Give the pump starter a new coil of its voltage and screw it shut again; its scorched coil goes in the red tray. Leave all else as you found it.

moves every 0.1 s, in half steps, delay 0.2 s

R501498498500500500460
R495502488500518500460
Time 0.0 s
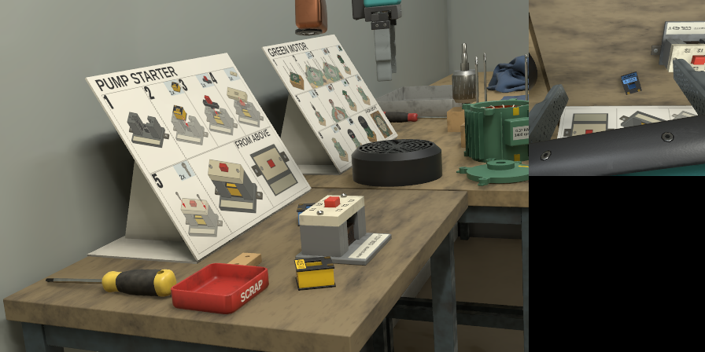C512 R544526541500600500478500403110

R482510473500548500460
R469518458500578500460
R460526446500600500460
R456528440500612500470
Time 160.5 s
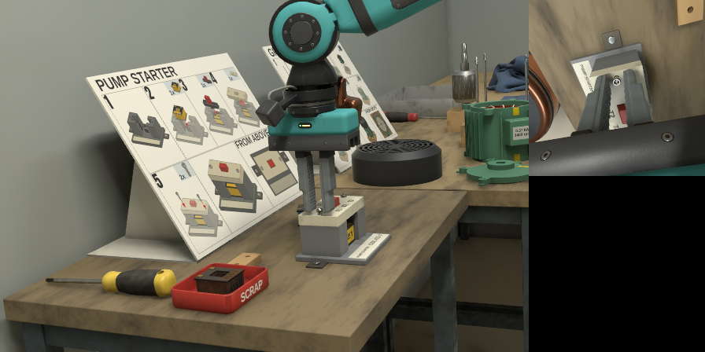C512 R512564498500600500407501536015

R503498499499372502500
R503498499499372502500
R503498499499372502500
R502496501499372502500
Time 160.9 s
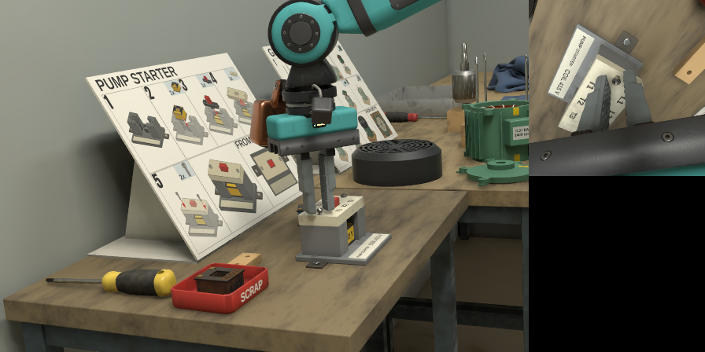C512 R512564498501600500409501458015

R502496501499372502500
R502496501500372500500
R502498501500372500500
R501498498500372500500
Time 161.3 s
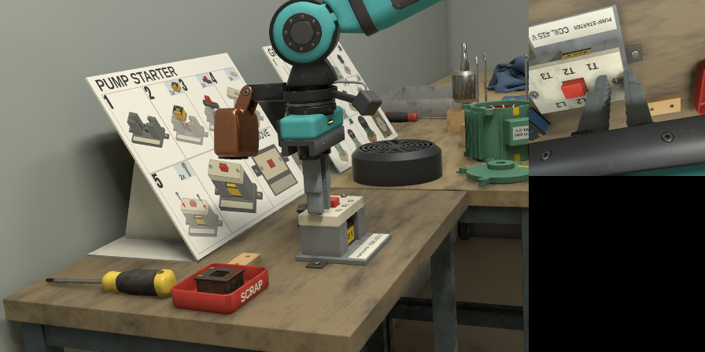C512 R513564498500600500467500405015

R502498501499372502500
R503498499499372502500
R502498501500372500500
R502498501500372500500
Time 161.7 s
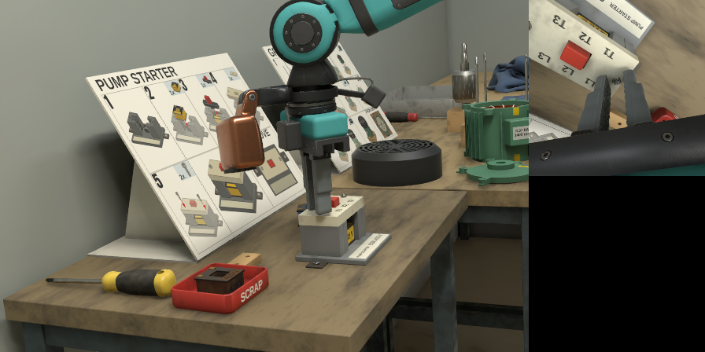C512 R512564498500600500545500411015

R502498501500372500500
R502496501498372499500
R503496499501372498500
R501498498501372498500
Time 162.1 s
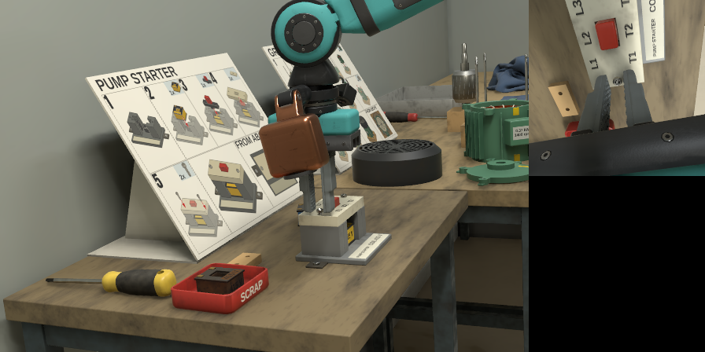C512 R513564498499600500596501471015

R501498498500372500500
R500498500500372500500
R502498501500372500500
R502498501500378500500
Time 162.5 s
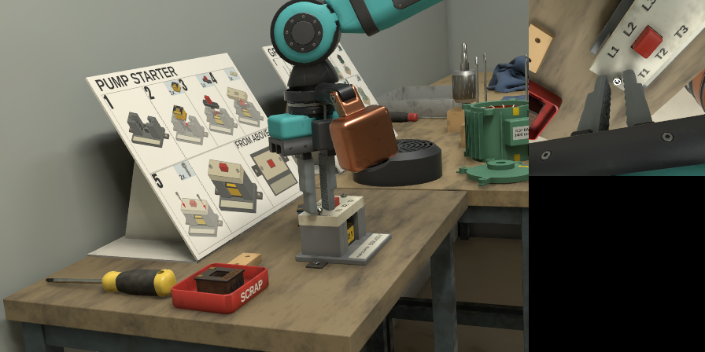C512 R512564498500600500587500549015

R503498499500416500500
R503498499501466498485
R503498499501536498500
R500498500500590500500
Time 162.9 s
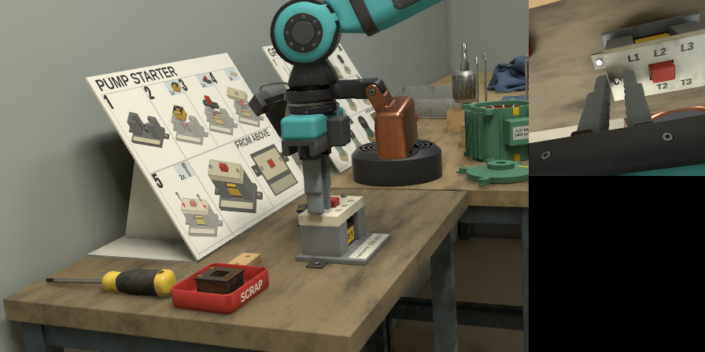C512 R513564498500600500539501592015

R500498500500622500500
R500498500500632500500
R500498500500632500500
R500498500499632502500
